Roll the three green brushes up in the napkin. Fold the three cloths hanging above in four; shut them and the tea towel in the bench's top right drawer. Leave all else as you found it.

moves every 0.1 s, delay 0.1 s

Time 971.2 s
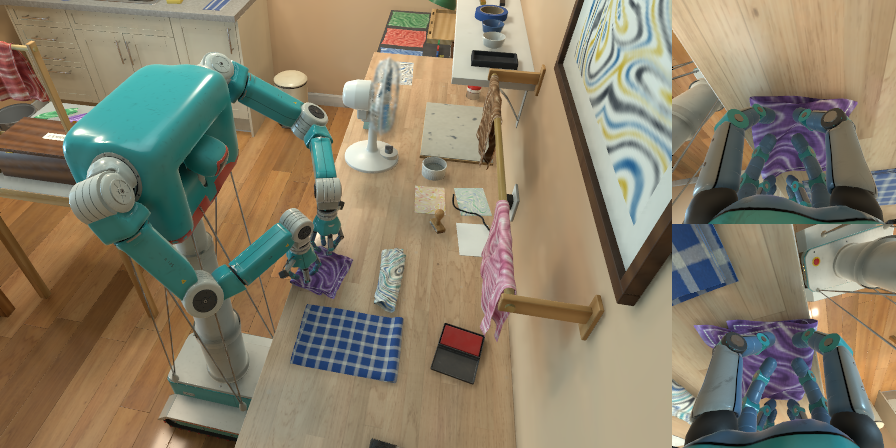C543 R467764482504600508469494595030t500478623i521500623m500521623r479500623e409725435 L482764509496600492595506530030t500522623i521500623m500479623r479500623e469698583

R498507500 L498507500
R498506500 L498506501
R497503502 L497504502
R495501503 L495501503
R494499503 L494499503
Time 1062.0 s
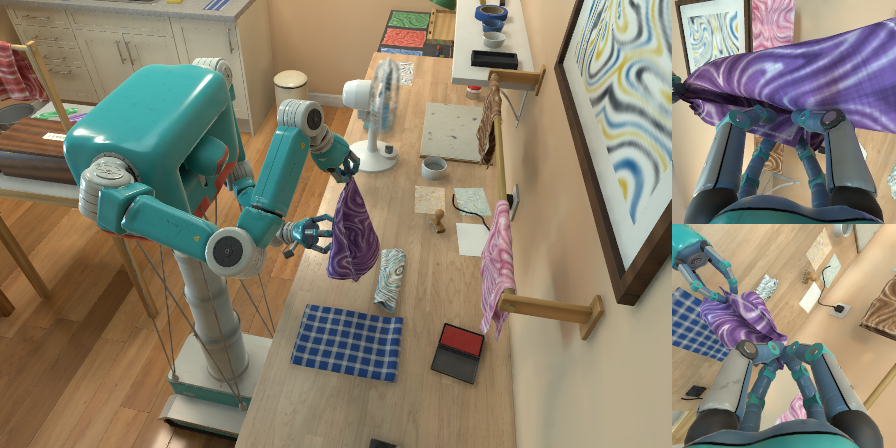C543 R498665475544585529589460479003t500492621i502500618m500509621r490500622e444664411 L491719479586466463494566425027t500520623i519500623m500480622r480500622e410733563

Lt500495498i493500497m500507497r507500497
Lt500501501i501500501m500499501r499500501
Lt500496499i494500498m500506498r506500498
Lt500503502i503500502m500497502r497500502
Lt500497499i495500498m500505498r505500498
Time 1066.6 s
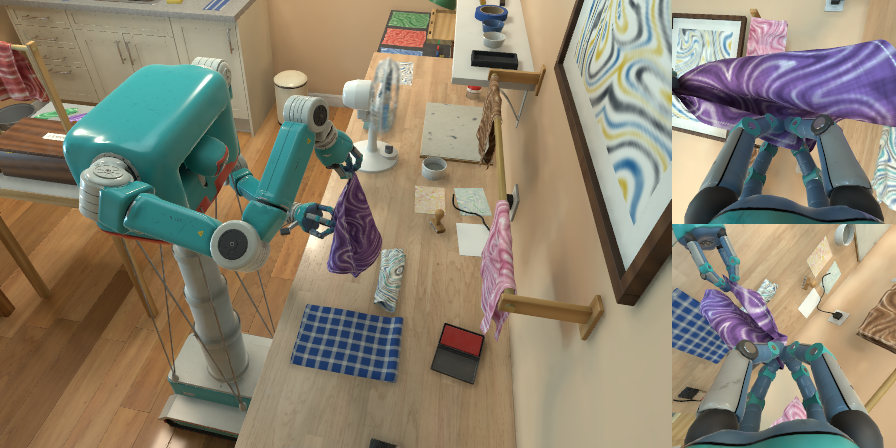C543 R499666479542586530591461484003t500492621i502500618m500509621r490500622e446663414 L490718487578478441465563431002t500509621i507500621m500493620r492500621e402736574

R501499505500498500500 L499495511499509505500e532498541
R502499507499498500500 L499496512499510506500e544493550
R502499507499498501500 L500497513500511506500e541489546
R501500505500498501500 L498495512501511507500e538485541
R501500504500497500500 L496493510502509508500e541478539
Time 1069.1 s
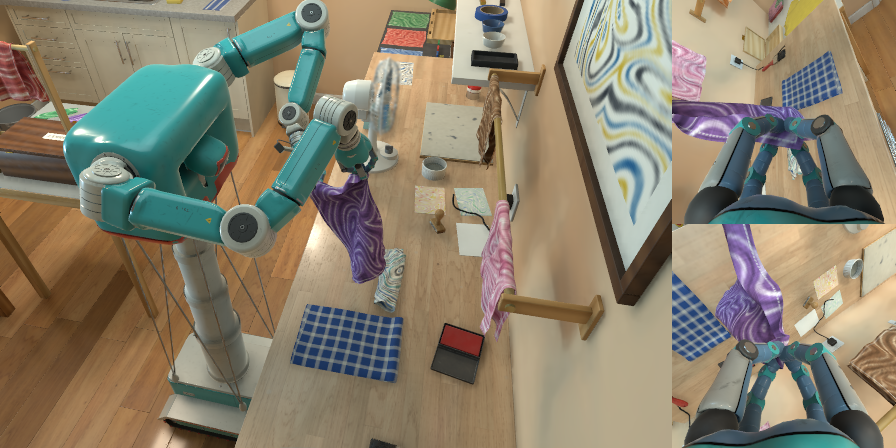C543 R507672485529590534593466511003t500492621i502500618m500509621r490500622e449661422 L474699503525550417403510478002t500508621i507500620m500493620r492500621e473624601

R502502496499496500500 L488482494507502512500e481457477
R502503494499497501500 L488483491507499511500e480460473
R501503493499497501500 L489483489508496510500e477462468
R500502491499497500500 L489482486507495509500e474464468
R500502490499497500500 L488483485507494509500e473469470
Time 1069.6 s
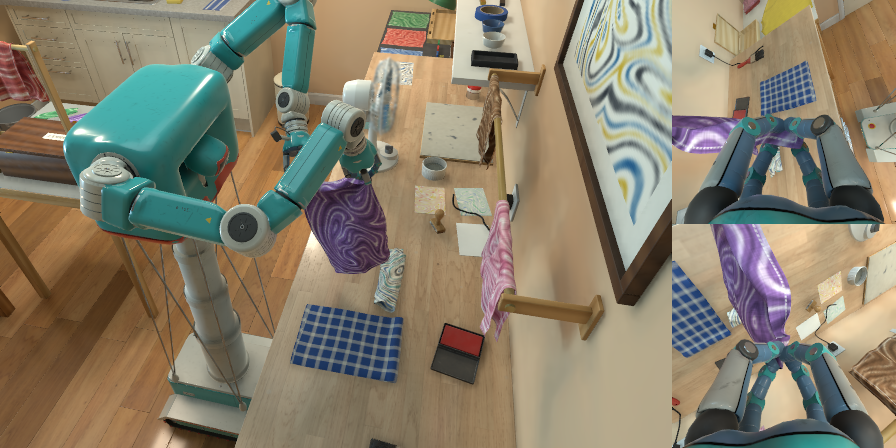C543 R509674482525591534593467518003t500492621i502500617m500509621r490500622e449661422 L469691500513565425403493477001t500508621i507500620m500493620r492500621e462601587

R500502491499497500500 L488483485507494509500e474474473
R500502491499496501500 L489482485507495509500
R500502491499496501500i492500495 L489482485507495509500
R501502490499497501500 L489483485507495509500
R501502490499497500500 L489483485507495509500
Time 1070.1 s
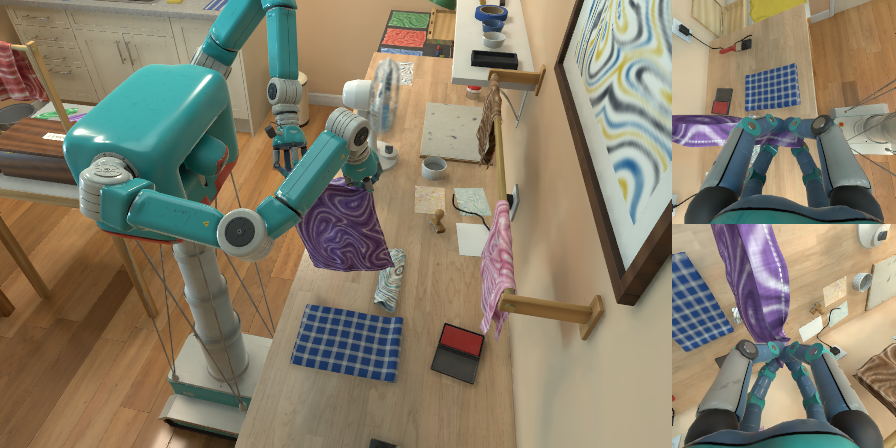C543 R509676477522591534592469525003t500492621i501500617m500509621r490500622e448661419 L463683492509576435408481466001t500508621i507500620m500493620r492500621e449587574

R500502491500497500500 L489483485507495509500
R500501494500498500500m500484490 L492488490505497506500
hold
L498499500500500501500
L498499501
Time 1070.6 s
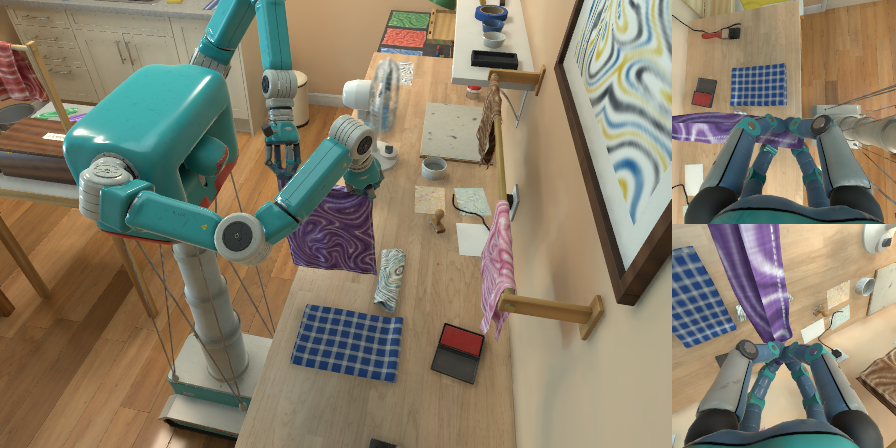C543 R510677473520592534591469529002t500492621i501500617m500508621r490500622e448662417 L460677486504583444413475457001t500508621i507500621m500494620r492500621e444584569

hold
R499498500
hold
hold
hold
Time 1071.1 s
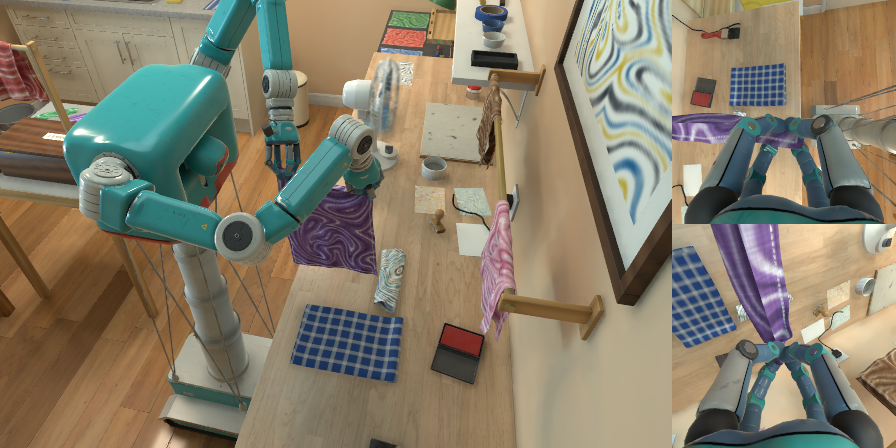C543 R510677473520592534591469529002t500492621i501500617m500508621r490500622e448662417 L460677486503583444414474457001t500508621i507500621m500494620r492500621e444584569

hold
hold
hold
hold
hold
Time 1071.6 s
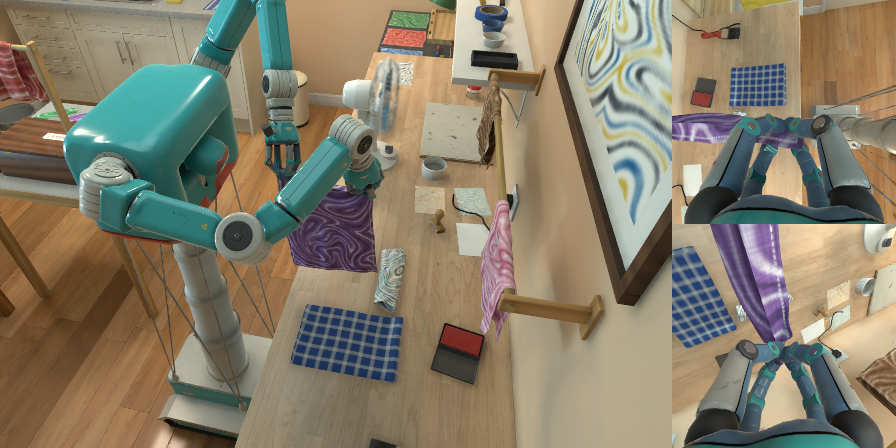C543 R510677473520592534591469529002t500492621i501500617m500508621r490500622e448662417 L460677486503583444414474457001t500508621i507500621m500494620r492500621e444584569

hold
hold
hold
hold
hold
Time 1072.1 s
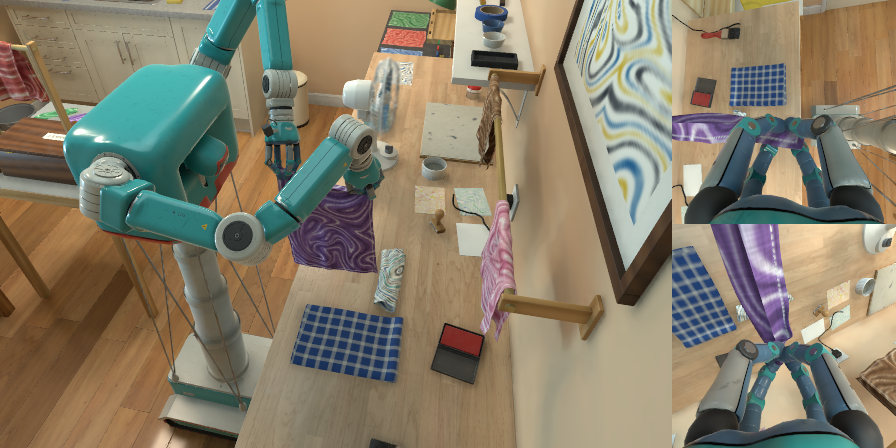C543 R510677473520592534591469529002t500492621i501500617m500508621r490500622e448662417 L460677486503583444414474457001t500508621i507500621m500494620r492500621e444584569

hold
hold
hold
hold
hold
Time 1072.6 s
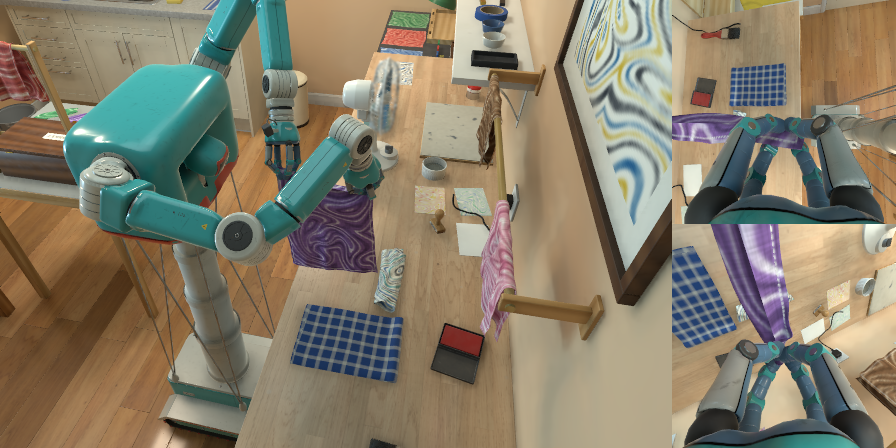C543 R510677473520592534591469529002t500492621i501500617m500508621r490500622e448662417 L460677486503583444414474457001t500508621i507500621m500494620r492500621e444584569

Le503502502
Le507504505
Le509506507
Le510507508
Le511508508
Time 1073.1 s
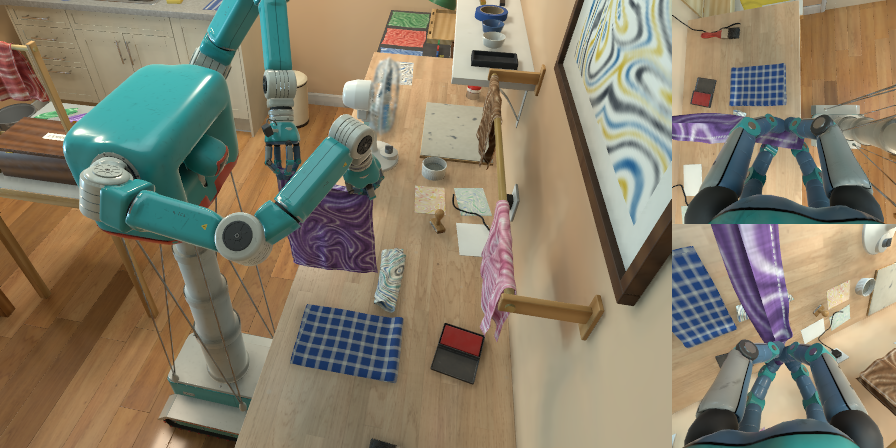C543 R510677473520592534591469529002t500492621i501500617m500508621r490500622e448662417 L460677486503583444413474457001t500508621i507500621m500494620r492500621e446585571

Le513508509
Le515511510
Le517513511
Le519517513
L498499501e522521514
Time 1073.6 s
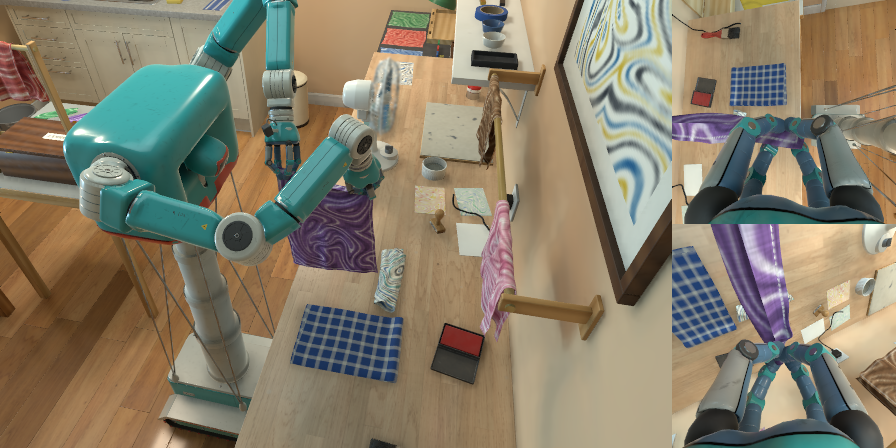C543 R510677473520592534591469529002t500492621i501500617m500508621r490500622e448662417 L460677486503583444413474457001t500508621i507500621m500494620r492500621e453591575

L498500501500500500500e525525515
Le526529514
Le526534514
L498499501e526537513
Le524539510
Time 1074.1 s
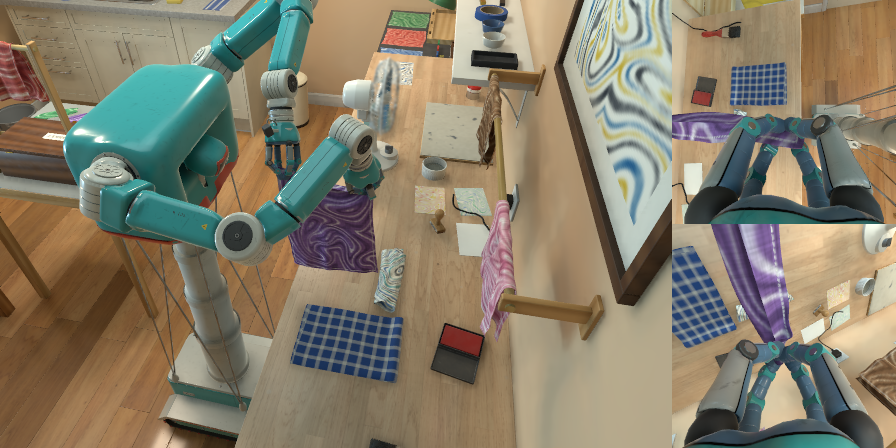C543 R510677473520592534591469529002t500492621i501500617m500508621r490500622e448662417 L460677486504583444414474457001t500508621i507500621m500494620r492500621e466604583

L498499501e523542508
Le521545505
Le518545502
L498500501e513538500
Le506520500
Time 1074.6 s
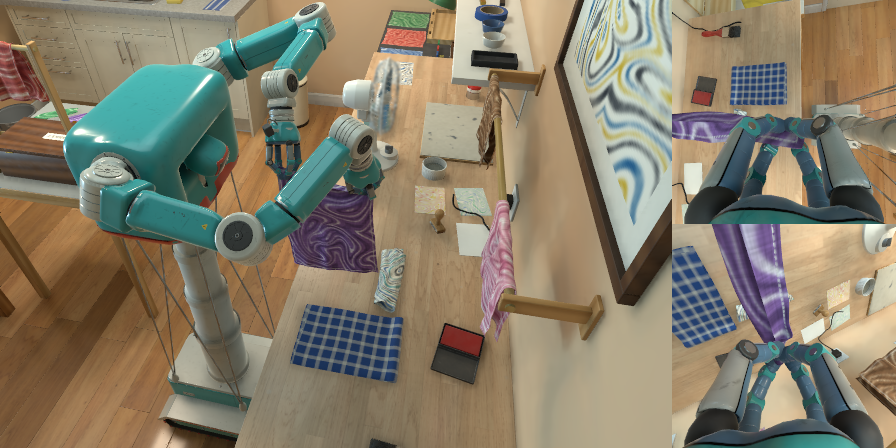C543 R510677473520592534591469529002t500492621i501500617m500508621r490500622e448662417 L460677486504583444414474457001t500508621i507500621m500494620r492500621e477626586

hold
hold
hold
hold
R499507497 L498505497501500500500
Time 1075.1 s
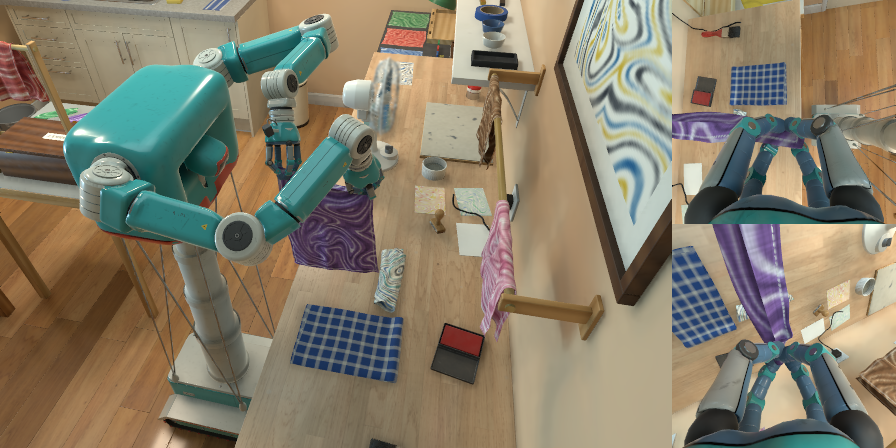C543 R510677473520592534591469529002t500492621i501500617m500508621r490500622e448662417 L460677486504582443414474457001t500508621i507500621m500494620r492500621e478631586

R498515494 L497512493
R497519491 L496515491502500500500
R498518491 L496515491
R498518492 L496515491502500499500
R497518493 L496516492
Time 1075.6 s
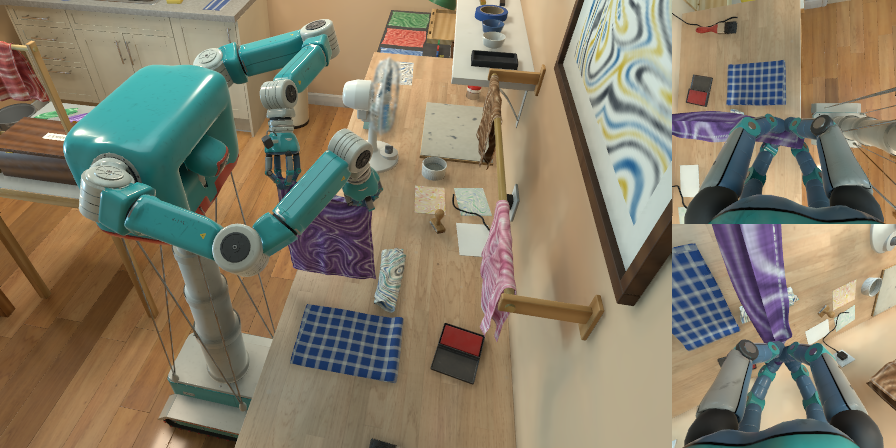C543 R509685470520592534591469529002t500492621i501500617m500508621r490500622e446667414 L459683483504584445414475456001t500508621i507500621m500494620r492500621e479633581

R497518492 L496515492502500500500
R498517492 L496514492
R499510495 L497509495501500500500
hold
hold
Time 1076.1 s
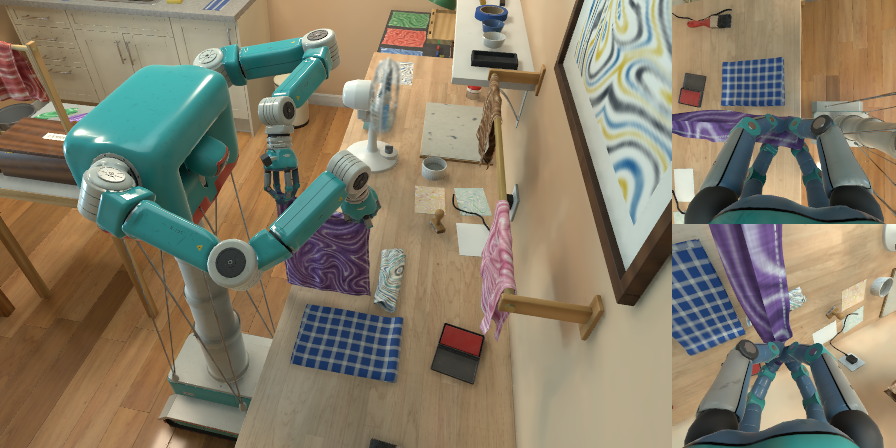C543 R508694466520592534591469529002t500492621i501500617m500508621r490500622e443673411 L458691479505585448414477455001t500508621i507500621m500494620r492500621e480637575

R499498501
hold
hold
hold
hold
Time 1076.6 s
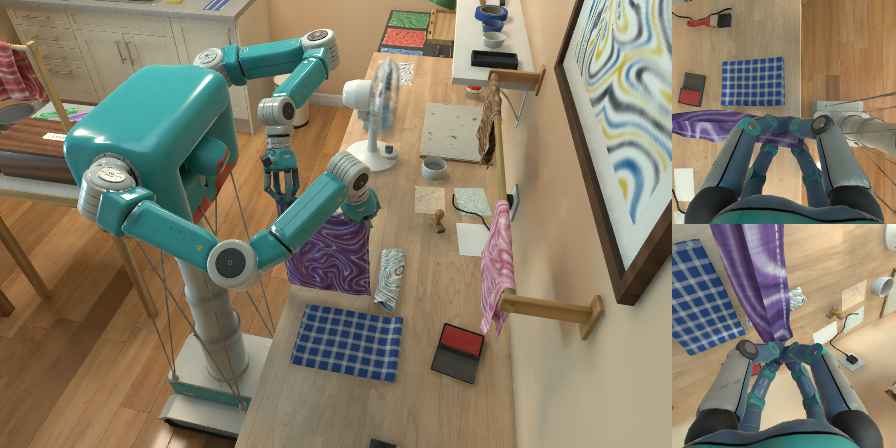C543 R508694466520592534591469529002t500492621i501500617m500508621r490500622e443673411 L458691479505585448414477455001t500508621i507500621m500494620r492500621e480637574

hold
hold
hold
hold
hold
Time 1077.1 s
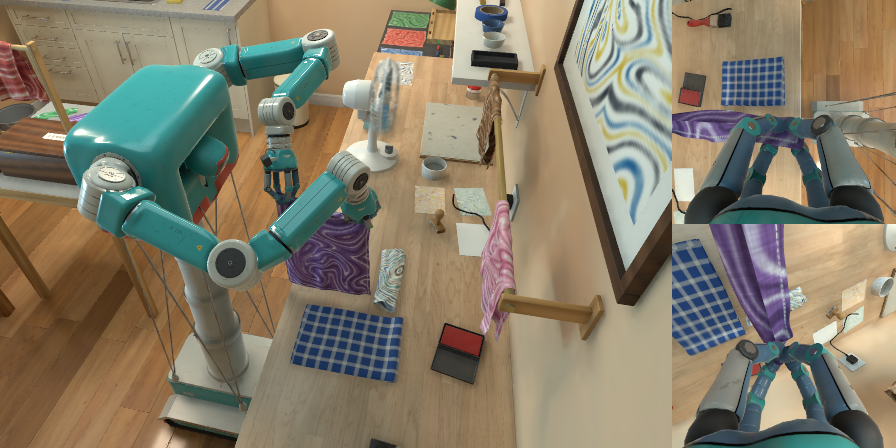C543 R508694466520592534591469529002t500492621i501500617m500508621r490500622e443673411 L458691479505585448414477455001t500508621i507500621m500494620r492500621e480637574

hold
hold
hold
hold
hold
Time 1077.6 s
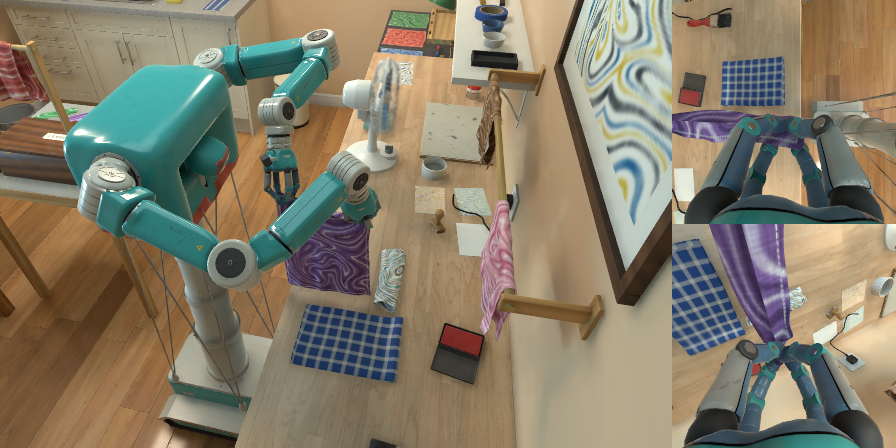C543 R508694467520592534591469529002t500492621i501500617m500508621r490500622e443673411 L458691479505585448414477455001t500508621i507500621m500494620r492500621e480637574

hold
hold
R499505501 L497505501501500500500
R499512503 L497511503502500500500
R500515508 L498513508502500499500
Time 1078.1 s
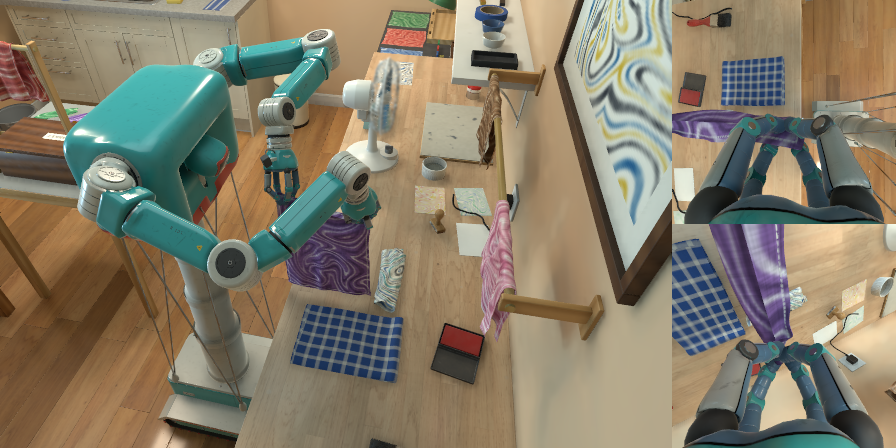C543 R508695467520592534591469529002t500492621i501500617m500508621r490500622e443674411 L458692479505586448414478455001t500508621i507500621m500494620r492500621e480637574

R502513513501500500500 L500512513503500499500
R503512518502500499500 L501512517503500500500i486500491
R503511520 L502512520503500500500
R503512520501500499500 L502512521503500499500
R503512520501500499500 L502512520503500499500
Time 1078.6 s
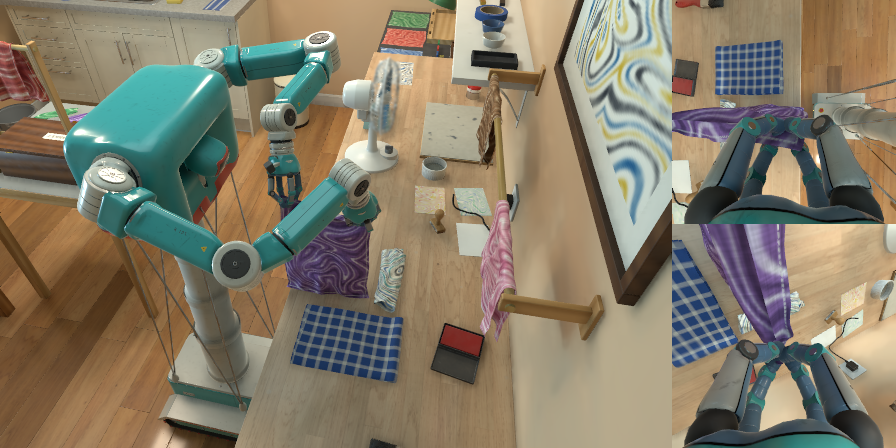C543 R509703474520591536590469529002t500492621i501500617m500508621r490500622e443678415 L459699486506588453414481453001t500508621i507500621m500494620r492500621e481640578

R503512519502500499500 L501513519503499500500
R503513518502500499500 L502513519503499500500e500502514
R503514519502499498500 L502514519503500500500
R503514519502499498500 L502514519503500499500
R503514519502500498500 L502515519503500499500
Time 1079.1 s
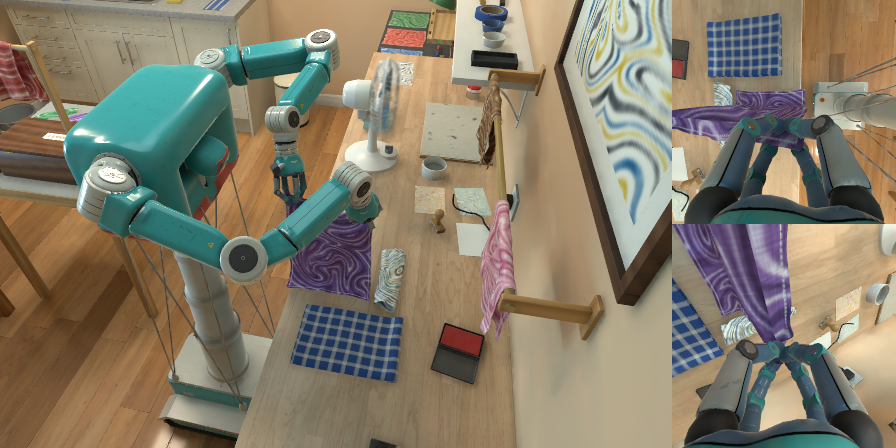C543 R512710484521590539590466528002t500492621i501500617m500508621r490500622e444682422 L462706496508590457414484451001t500508621i507500621m500494620r492500621e481642586

R503513518502500498500 L502514519503500500500
R503514518502500498500 L502515519503500500500
R503515518502500498500 L502515519503499499500
R503515518502500498500 L502515518503499499500
R502515517502499498500 L502515518503500500500
